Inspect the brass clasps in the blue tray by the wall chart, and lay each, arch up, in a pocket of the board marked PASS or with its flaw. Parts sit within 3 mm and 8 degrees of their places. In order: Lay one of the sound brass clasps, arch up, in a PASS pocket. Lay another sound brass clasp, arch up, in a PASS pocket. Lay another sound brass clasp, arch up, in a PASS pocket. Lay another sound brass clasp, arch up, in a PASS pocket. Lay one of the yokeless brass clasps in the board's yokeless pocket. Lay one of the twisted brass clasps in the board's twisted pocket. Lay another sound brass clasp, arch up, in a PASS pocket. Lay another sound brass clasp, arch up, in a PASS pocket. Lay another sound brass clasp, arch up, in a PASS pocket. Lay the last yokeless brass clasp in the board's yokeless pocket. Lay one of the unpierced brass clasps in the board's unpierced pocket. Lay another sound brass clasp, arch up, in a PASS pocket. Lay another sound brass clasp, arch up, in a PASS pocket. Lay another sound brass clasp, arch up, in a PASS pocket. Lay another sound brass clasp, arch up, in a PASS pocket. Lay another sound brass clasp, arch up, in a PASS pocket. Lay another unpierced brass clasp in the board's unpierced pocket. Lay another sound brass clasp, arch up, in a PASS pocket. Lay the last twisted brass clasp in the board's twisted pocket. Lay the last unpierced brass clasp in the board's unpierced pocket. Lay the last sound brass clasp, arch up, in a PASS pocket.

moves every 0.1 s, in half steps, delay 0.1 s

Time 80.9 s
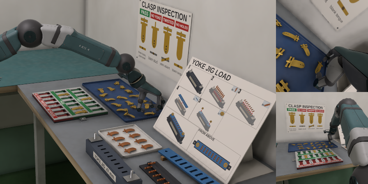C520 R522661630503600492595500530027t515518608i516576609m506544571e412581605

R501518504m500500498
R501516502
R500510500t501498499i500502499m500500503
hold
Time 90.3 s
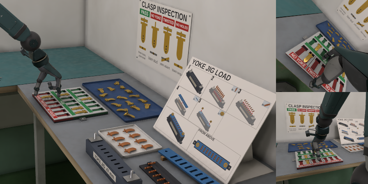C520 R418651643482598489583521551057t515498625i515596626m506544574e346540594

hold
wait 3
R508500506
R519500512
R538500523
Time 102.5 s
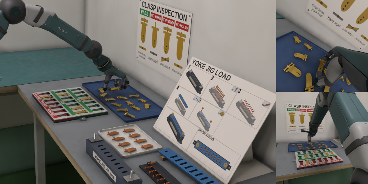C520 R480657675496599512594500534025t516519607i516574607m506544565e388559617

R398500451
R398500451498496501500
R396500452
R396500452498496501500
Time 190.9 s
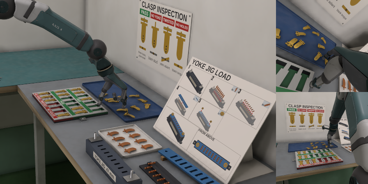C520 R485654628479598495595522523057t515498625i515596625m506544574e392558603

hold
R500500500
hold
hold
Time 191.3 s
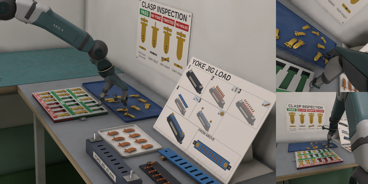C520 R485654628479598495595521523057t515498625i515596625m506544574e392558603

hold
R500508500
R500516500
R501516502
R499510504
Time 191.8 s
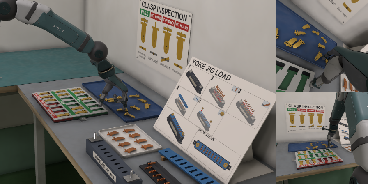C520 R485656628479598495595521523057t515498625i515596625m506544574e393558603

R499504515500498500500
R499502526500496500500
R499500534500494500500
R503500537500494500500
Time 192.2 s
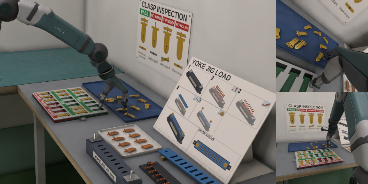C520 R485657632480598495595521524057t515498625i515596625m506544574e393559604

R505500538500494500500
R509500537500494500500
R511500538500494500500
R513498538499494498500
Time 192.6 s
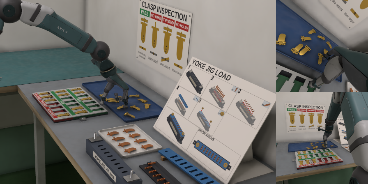C520 R486657639480598494593521529057t515498625i515596625m506544574e395562608

R509492526501494496500
R505488513500494494500t500505500i500494500
R512492511500490487500t501509496i500487489
R527504516500486481500t500511490i500488487
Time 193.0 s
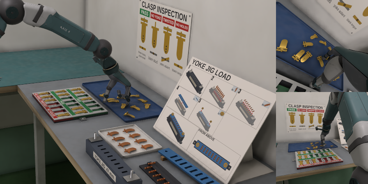C520 R488655644483598493593518533052t515501625i515591625m506544574e395562609

R535518520498482477500t500511484i501491484
R532526518498482475500t500507487i500497492
R522524514499486479500t500504492i500498496
R511518507499492485500t500503498i500498500m500500499
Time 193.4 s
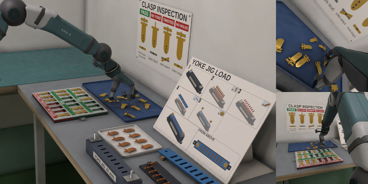C520 R496659648500600491590504544032t516514609i516579608m506544574e397565611

R503508503499496492500t500501500i500499500m500500501
R501502502t500500499i500500499m500500501
Rt500500499
hold
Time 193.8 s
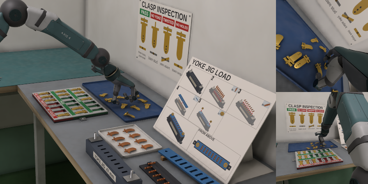C520 R497661648505599490589500547030t516516607i516578607m506544574e397565611

Rm500500499
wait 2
R500488500501502504500
R496476499500504506500t499497505i499505508
R478466493501508515500t500492513i499515518
R457464486501512521500t497484516i500516516
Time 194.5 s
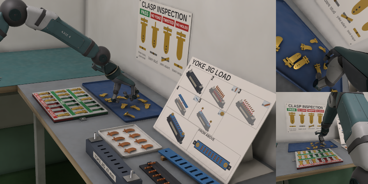C520 R496658648502600491589503545034t515514610i515582613m506544574e396563610

R438474481502516523500t499486511
R434490481502516523500t501493504
R446500485500512519500t502498501
R464500489499510515500t501499500
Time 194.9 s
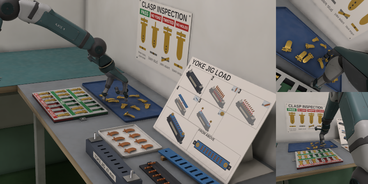C520 R483653645485599493592516535055t515499625i515596626m506544574e390558608

R483500493
hold
hold
hold
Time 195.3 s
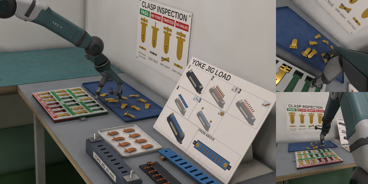C520 R480653643480598493592521532056t515498624i515596626m506544574e389557608

R500500500500500500500
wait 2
R501510502
R501518502
R501518502
R503510501
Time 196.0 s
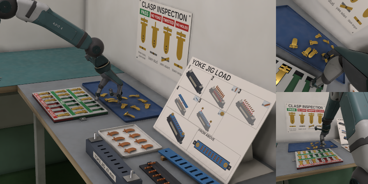C520 R480656644480598493592521532056t515498624i515596626m506544574e391558608

R512504511500498500500
R522502520
R526502527500498500500
R528500524500498500500
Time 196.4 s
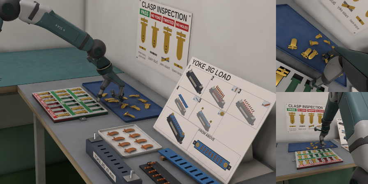C520 R483657646480598493592521533056t515498624i515596626m506544574e394561610

R526500520
R521498516500498500500
R512490511501496496500
R508486504499494492500t500505500i500496500
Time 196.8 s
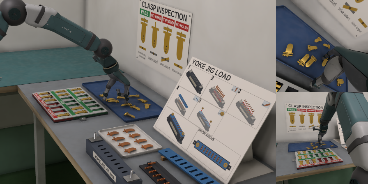C520 R488656650480598492591521535056t515498624i515596626m506544574e397564612

R520492497499490485500t500509496i500490492
R538506495497486480500t500512488i500490491
R547520496496484476500t500512483i500489483
R545526497496484476500t501507495i500498499
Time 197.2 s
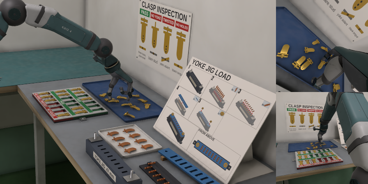C520 R494656650492599490590511542038t516511617i515584618m506544574e398566612

R531522498496486478500t499499499i500499495
R516518498497490484500t499499499i500500499
R506508500499494490500t499502497i500496497m500500499
Rt500501496i500498496m500500501
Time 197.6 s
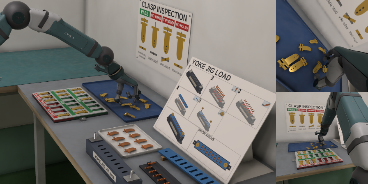C520 R500660649506599488587501550033t515513612i515580612m506544574e400567612

Rt500500501i500499499m500500501
Rt500502500i500498499m500500497
Rt500499501i500501500m500500499
Rt500502500i500498499m500500499
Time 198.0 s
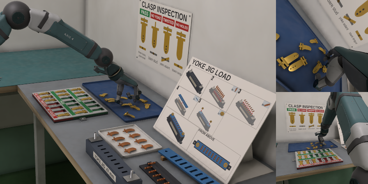C520 R500660649507599488586500550030t515515611i516578610m506544573e399567612

Rt500502500i500498499m500500497
Rt500502499
Rm500500497
Rt501499497i500502499m500500504
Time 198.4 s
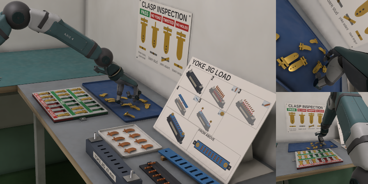C520 R500660649507599488586500550028t515517610i516576609m506544569e399567612

R499500498501502502500t500498500i500501500m500500504
R499502498506510504500t501503497i501498498m500501500
R497504499513518506500t500500499i500500499m500500501
R497504499515522505500t500503498i500498499m500500499
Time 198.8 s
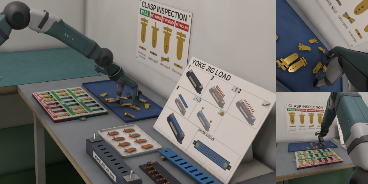C520 R500661649504600492590500545027t516518607i516576607m506544572e400567611

R497504499517524505500t500498499i500503500m500500502
R497504499517524507500t500498500m500500502
R496506499515522507500i500502500
R497508499510514505500
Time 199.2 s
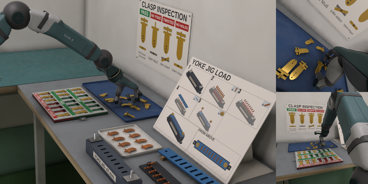C520 R499662650499600503596500529029t516516607i516578607m506544574e400567611

R499510498
R499510498
R500508500500500500500
R500504500
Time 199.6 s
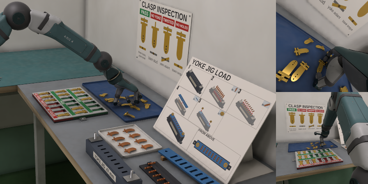C520 R499664650498600505596500526030t516516607i516578607m506544574e400568611

hold
Rt500503499i500495500
Rt500504499
Rt501506499i501495500
Rt500501500i500499500
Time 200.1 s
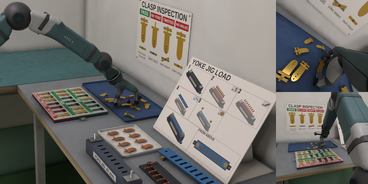C520 R499664650498600505596500526026t516518607i516574607m506544574e400568611

Rt500502499i500498499m500500499
Rt500504499i500496499m500500497
hold
Rm500500497
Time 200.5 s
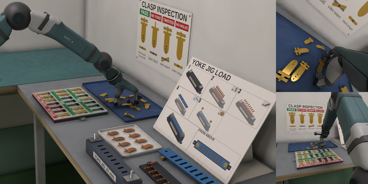C520 R499664650499600505596500526025t516519607i516574607m506544572e400568611

Rm500500497
Rm500500497
hold
R500500500m500500497
R500492500
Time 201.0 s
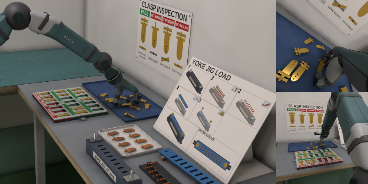C520 R499664650499600505596500526025t516519607i516574607m506544568e400568611

R496482499500498500500m500500497
R478470499
R457468498497496499500
R429476497497492499500
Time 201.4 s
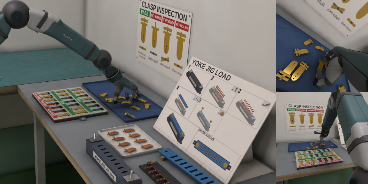C520 R496660649499600504596500527025t516519607i516574608m506544565e396563610

R408488497498492501500
R392496496498492501500
R388500495498490501500
R388500495498490501500
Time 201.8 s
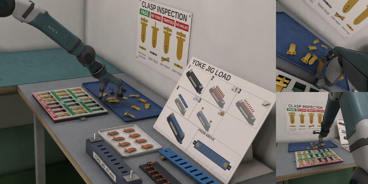C520 R477657648500600503594499533025t516519607i516574608m506544565e382552607

R386500496498490501500
R390500494496488501500
R395500497496488501500
R410502498498490501500
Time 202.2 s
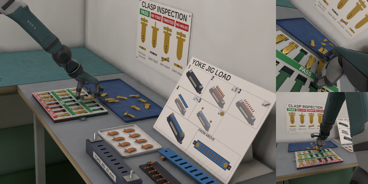C520 R454657647500600501591499540025t516519607i516574608m506544565e368545603

R428504500498492501500
R453508500498494501500
R473512501498496501500
hold
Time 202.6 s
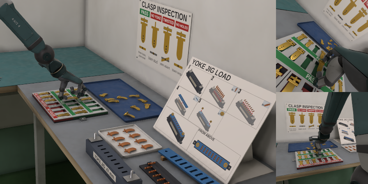C520 R441658646501600500589499545025t516519607i516574608m506544565e362543602

hold
hold
hold
hold
hold
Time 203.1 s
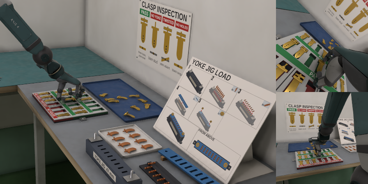C520 R440659646500600500589500546025t516519607i516574608m506544565e362543602

hold
R499506498501502502500
R501510497501504502500
R501510497
R502506499t500502499i501497499
R500504500t500501500i500499500
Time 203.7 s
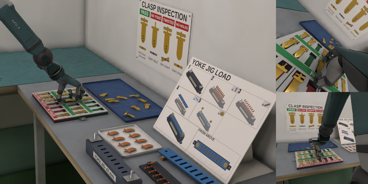C520 R440661646499600501590500544025t516519607i516574608m506544565e363543602

Rt500499500i500501500
Rt499497501i500503500
hold
Rt500498500
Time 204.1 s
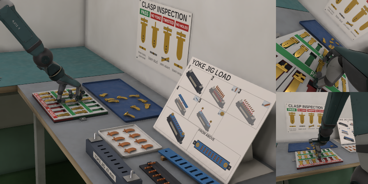C520 R440661646499600501590500544027t516517607i516576607m506544565e363543602

Rt499499500i499502500
hold
Rt500499500
hold
Rt501500500
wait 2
R500490500
R504478499t500496505i499506508m500500502
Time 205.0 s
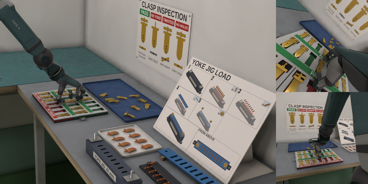C520 R440661646499600501590501544030t516516607i516578607m506544565e363543602

R521462499498502505500t500491513i499515517m500500505
R542456498496506508500t497484516i500515516m500500506
R574466493496508508500t499487511i501509508m500500506
R600482490496512508500t502492504m500500504
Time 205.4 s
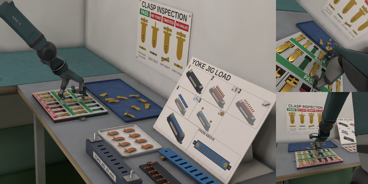C520 R446654646496600499591504542051t515503623i515595625m506544570e364544602

R617492488496512508500t502498501
R621496487496512508500t501498500m500500501
R620496485496510506500t499499500m500500501
R620498485498510505500
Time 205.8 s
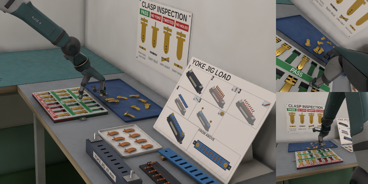C520 R469652643489599497593511534056t516498625i515596626m506543574e381551606

R620498485498508505500t499500500
R614498485498508505500
R600500488498506507500
R580504491498504505500
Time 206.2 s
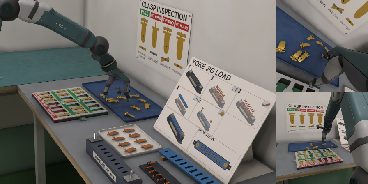C520 R493651641484599495594517528057t515498625i515596626m506543574e398565608

R553508494498502505500
R528512496
R512508498
hold
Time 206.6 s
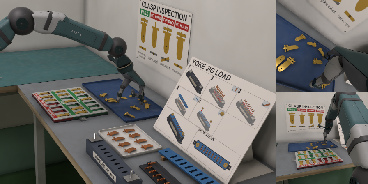C520 R503654640480598494594521526057t515498625i515596626m506543574e405572609

R500500500
hold
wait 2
R500510500
R502518499
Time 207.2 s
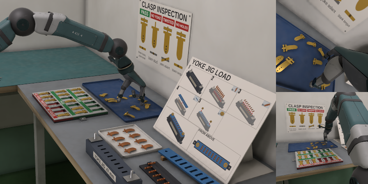C520 R503654640480598494594520527057t515498625i515596626m506543574e405572609

R502518499
R499510496
R488504489500502500500
R476500481
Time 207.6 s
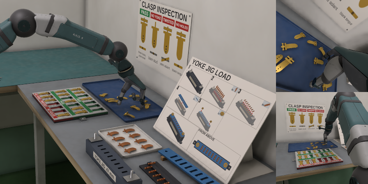C520 R503657639480598494594521526057t515498625i515596626m506543574e405572608

R467498480500502500500
R465498485
R463500492
R463500496
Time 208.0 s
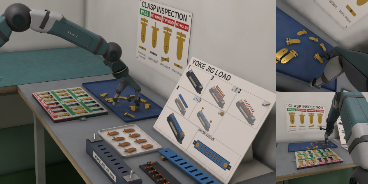C520 R496657636480598495595520525057t515498625i515596626m506543574e400566606

R463500504501498502500
R466498512500496500500
R472500516500496500500
R478498516500496500500
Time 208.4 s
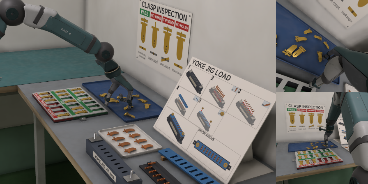C520 R489657637481598495594520527057t515498625i515596626m506543574e395562606

R489492512499494498500
R501484508498494494500t500505500i500496500
R519492512498490488500t500509496i499490492
R537506521498484482500t500511489i500490491
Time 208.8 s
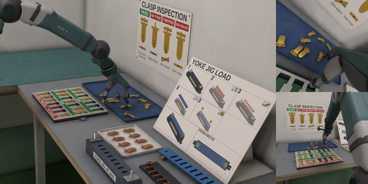C520 R488655639484598493594518531052t515501625i515592626m506543574e394561607

R545520526496480478500t501512484i501489483
R543526525498482475500t501508494i500498499
R529524517497486480500t499504499i500495497m500500497
R517518511498490484500t499501496i500499496m500500501
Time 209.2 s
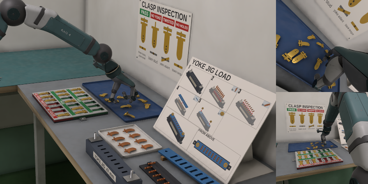C520 R497659644500600490591504542033t516515613i515581615m506544574e398565609

R506510504499494492500t499501497i500498497m500500499
Rt500502498i500499500m500500497
Rt500500497i500500497m500500501
Rt500499501i500500499m500500502
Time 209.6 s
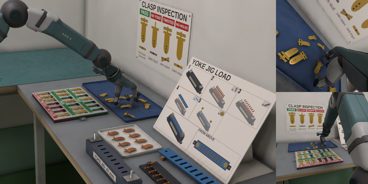C520 R498661645505599489589500546029t515516610i515578612m506544571e398565610

Rt500501501i500498499m500500499
Rt500500499i500501500m500500501
Rt500502498i500498499m500500499
Rt500502498m500500497
Rm500500497
Rm500500497
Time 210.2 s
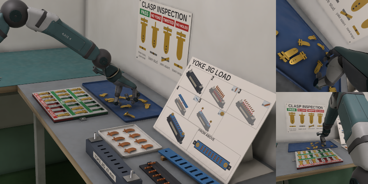C520 R498661645505599489589500546026t515518608i516576609m506543570e398565610

Rm500500497
R500510500504506501500t501497499i500502498m500500504
R500518500508512504500
R499518498
R500510500503504501500
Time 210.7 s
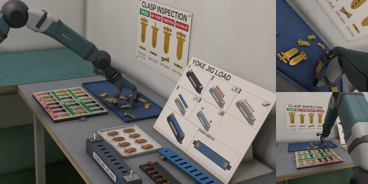C520 R498663645503600493591500541029t516516607i516578607m506543573e399566610

Rm500500501
hold
hold
Rt500505499i500495500
hold
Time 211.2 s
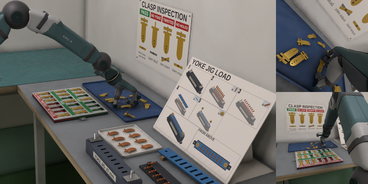C520 R498664645503600493592500540029t516516607i516578607m506543574e399566610

Ri500495500
Rt500499500i500499500
Rt500502500i500497499m500500498
Rt500503500m500500497
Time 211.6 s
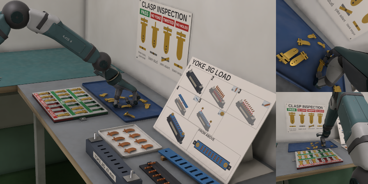C520 R498664645503600493592500540025t516518606i516574608m506543574e399566610

Rt500504499i500497499m500500497
Rm500500497
Rm500500497
Rm500500497
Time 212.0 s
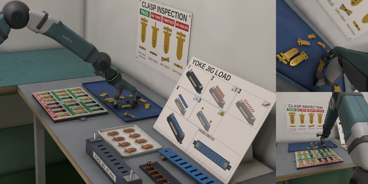C520 R498664645503600493592500540025t516519607i516574607m506543570e399566610

Rm500500497
R500496500
R499488498m500500497
R489478498500498500500
